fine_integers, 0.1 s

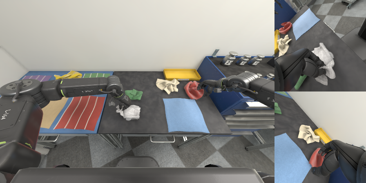R 496 -409 953, 0 0 -100, 98 18 0, 44, tips 13 11 104, 18 67 105, 3 68 105, -11 68 102, -23 70 92. L 416 91 888, -4 40 -91, -10 91 40, 0, tips 12 -29 105, 21 -41 105, 6 -42 105, -8 -36 47, -18 -35 42. Base. Head 0 50. Camera 130 -1 1396, 64 0 -77, 0 -100 0
49627,-40909,95261,-20141,-24106,-23,4439,1252,1077,10415,1752,6738,10538,343,6814,10540,-1056,6833,10213,-2302,7010,9177,41629,9121,88820,1662,-30487,-6426,0,1242,-2938,10543,2087,-4071,10509,569,-4224,10539,-830,-3615,4690,-1838,-3513,4246,0,0,0,-13,8739

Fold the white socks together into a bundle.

49616,-40889,95260,-20131,-24099,-20,4457,1268,1055,10421,1750,6785,10546,341,6797,10537,-1061,6904,10211,-2281,7060,9164,41754,7223,88412,847,-30266,-7773,0,1469,-4915,9839,1748,-3253,10155,447,-3412,10100,-841,-3567,4719,-1782,-3441,4313,15,-1,0,8,8739
